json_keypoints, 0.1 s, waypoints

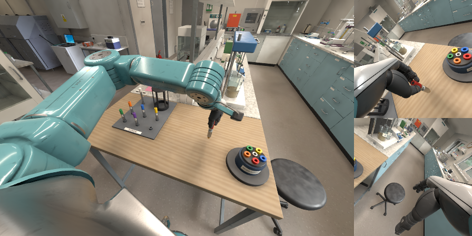R 415 -419 315, 0 0 -100, 100 0 0, 96, tips 15 -12 123, 21 106 124, 4 106 125. L 460 116 205, 0 1 -100, -100 2 0, 8, tips 15 -36 124, 25 -57 125, 7 -59 125. Base. Head 34 42. Camera 123 47 515, 62 42 -67, 56 -83 0
{"right": {"points": [415.1, -418.9, 434.7, 357.0, -419.2, 314.8, 473.0, -419.1, 314.7], "thumb": [15.0, -12.0, 123.1], "index": [21.2, 105.6, 124.3], "middle": [4.0, 106.3, 125.3]}, "left": {"points": [459.7, 115.4, 325.4, 446.4, 116.3, 205.4, 473.9, 115.8, 205.5], "thumb": [15.1, -35.7, 124.1], "index": [24.5, -57.5, 125.3], "middle": [6.8, -58.9, 125.3]}, "base": [0.0, 0.0, 0.000], "head": [0.592, 0.728]}

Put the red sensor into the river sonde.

{"right": {"points": [414.8, -419.4, 435.2, 356.8, -419.5, 315.2, 472.8, -419.4, 315.2]}, "left": {"points": [463.1, 59.8, 337.7, 453.7, 60.4, 217.7, 473.7, 60.0, 217.8], "thumb": [16.0, -47.0, 120.3], "index": [22.7, -52.2, 123.2], "middle": [6.4, -53.5, 122.9]}, "base": [0.0, -0.2, 0.000], "head": [0.577, 0.729]}
